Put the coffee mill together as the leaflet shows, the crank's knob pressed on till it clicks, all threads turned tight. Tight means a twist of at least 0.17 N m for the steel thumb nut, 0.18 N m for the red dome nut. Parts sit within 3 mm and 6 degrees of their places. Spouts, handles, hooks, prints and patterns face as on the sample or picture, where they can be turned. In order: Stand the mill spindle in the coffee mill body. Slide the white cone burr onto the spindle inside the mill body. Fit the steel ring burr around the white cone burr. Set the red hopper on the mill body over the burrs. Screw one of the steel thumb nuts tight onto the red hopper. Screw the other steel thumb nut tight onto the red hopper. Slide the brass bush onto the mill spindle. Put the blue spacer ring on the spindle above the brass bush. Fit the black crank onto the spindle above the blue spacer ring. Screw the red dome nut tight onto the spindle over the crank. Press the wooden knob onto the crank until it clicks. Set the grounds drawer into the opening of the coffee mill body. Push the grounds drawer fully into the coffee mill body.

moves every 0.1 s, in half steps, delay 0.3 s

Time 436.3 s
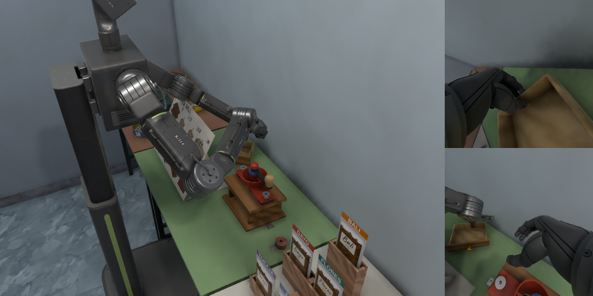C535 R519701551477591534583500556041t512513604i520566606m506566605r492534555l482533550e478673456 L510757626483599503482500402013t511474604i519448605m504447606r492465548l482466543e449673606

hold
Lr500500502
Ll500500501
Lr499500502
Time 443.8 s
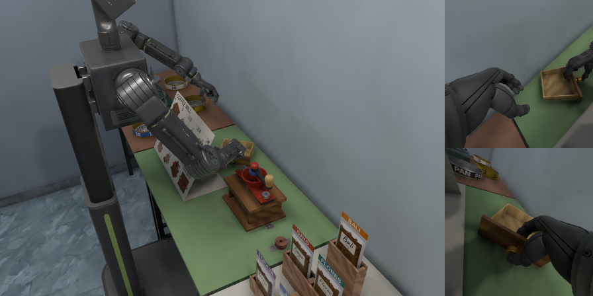C535 R500758593481595525532482593034t513515605i520562606m505562605r492534552l483533547e475690499 L476711642505597474401500483030t512482604i519440605m506439605r492466556l482468550e387635668

R504484493498498501500
R510468488498494501500t500522495r500500498l500501498
R523442479498488499500t499519496i499491498m500491497r500500498
R534424468500484500500t499516496m500492497r500501498
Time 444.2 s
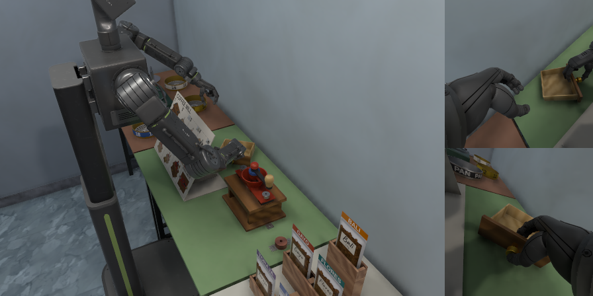C535 R500758593481595525532482593034t513515604i520562606m505562606r492534551l482533545e475690499 L477711642505597474401500483030t512482604i519440605m506439605r492466556l482468550e387635668

R542412454500478500500t500519496m500491497r500501498l500501499
R549408443500476500500t501521495i500490498m500490497
R543418446500478500500t502522495i500489498r500501499
R534434454502484501500
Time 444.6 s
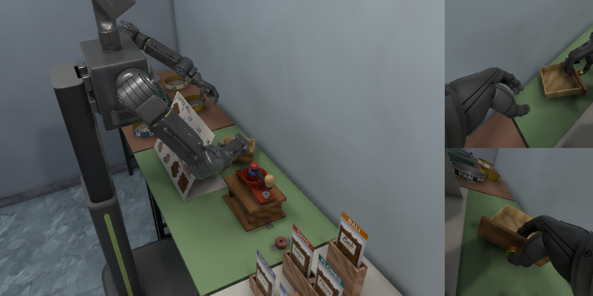C535 R503750590480595522527484595034t512515604i519562605m505562606r492535548l482534543e478688495 L477711642505597474401500483030t512482604i519440605m506439605r492466556l482468550e387635668

R519458468
R511476482
hold
hold
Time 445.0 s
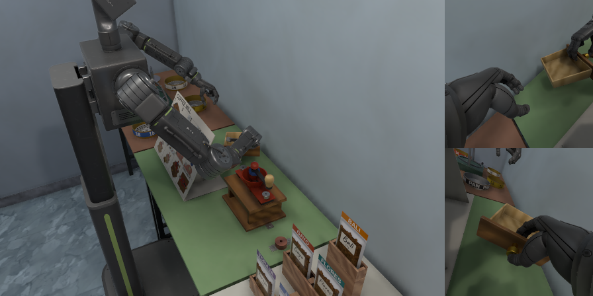C535 R510738582477595519516484597034t512515604i520562606m505562606r492536547l482535543e484682488 L477711642505597474401500483030t512482604i519440605m506439605r492466556l482468550e387635668

hold
R502482484500502500500
R507466469500506500500
R511440447500512500500
